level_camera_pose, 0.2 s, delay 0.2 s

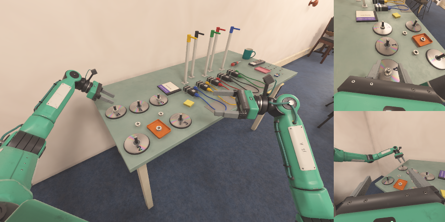R 183 321 428, -98 7 20, 20 -2 98, 110. L -313 486 681, 74 66 15, 19 0 -98, 49. Camera 585, 0 65 76, 100 0 0
R546580357402507520520498598110 L422622420574566515519500402049

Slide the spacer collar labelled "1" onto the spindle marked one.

L415625417574566513518500402049
